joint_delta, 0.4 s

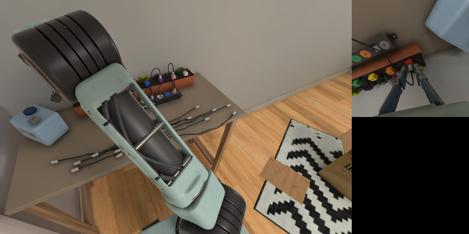R joints -35 37 -13 77 -13 40 42, 694 244 914, 53 -5 -85, 13 99 2, 24. Torso joints 210. Base. Camera -7 100 1348, 63 -30 -71, -43 -90 0

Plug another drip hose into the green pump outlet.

R537463534455583619504500 B500500500
